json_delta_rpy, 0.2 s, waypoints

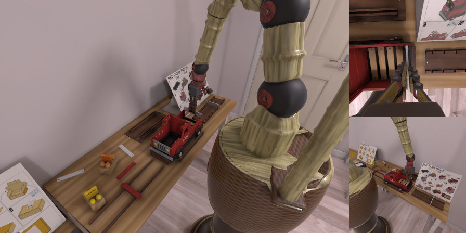R 368 -381 133, 7 -2 -100, -26 -96 0, 4. Base. Camera 178 557 799, 25 -76 -60, -95 -32 1

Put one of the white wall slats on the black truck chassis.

{"arm": {"position": {"x": -3.2, "y": 0.9, "z": -3.7}, "rotation": {"roll": 0.1, "pitch": 0.8, "yaw": 0.0}, "grip": 0.00}, "base": {"forward": -0.1, "left": -0.2, "turn_left": 0.0}}
